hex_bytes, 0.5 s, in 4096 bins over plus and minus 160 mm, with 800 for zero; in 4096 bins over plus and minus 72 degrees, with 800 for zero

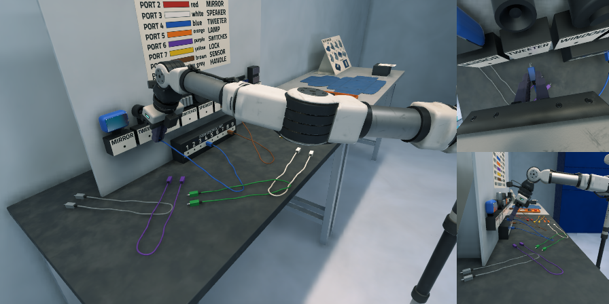R -229 331 742, -37 88 29, 62 0 78, 12. Base. Camera 497, -2 47 88, 100 4 0

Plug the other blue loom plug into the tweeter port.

8C783B88E800800800FFF800800800
